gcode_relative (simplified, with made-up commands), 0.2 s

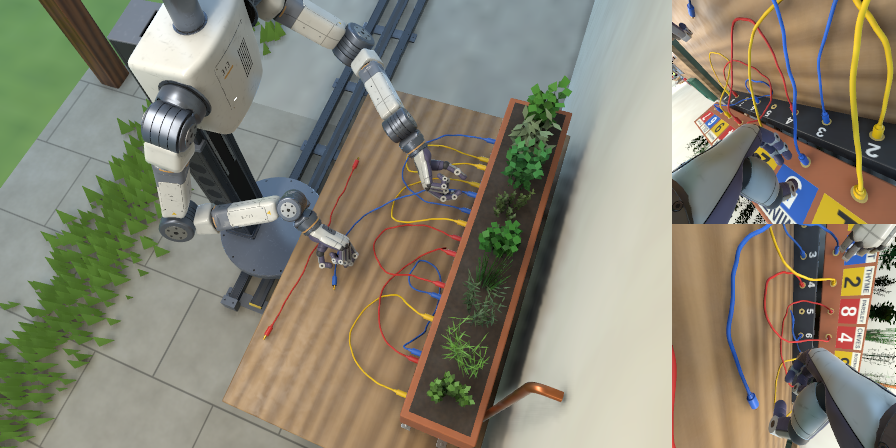R 452 -301 56, 25 -68 -69, 94 34 1, 16, tips 17 25 107, 17 68 108, 7 44 74, -10 40 66, -21 39 60. L 707 -18 168, 99 4 -16, 6 83 55, 27, tips 15 -26 124, 24 -68 125, 6 -68 125, -10 -40 66, -21 -39 59. Base. Camera 746 -736 1422, -23 37 -90, 94 32 -10

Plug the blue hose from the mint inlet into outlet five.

T1 G91 G1 X3.8 Y-12.0 Z4.0 A-0.1 B0.1 C-1.0 S16.3
T2 G91 G1 X0.0 Y0.0 Z0.0 A0.0 B0.0 C0.0 S26.7
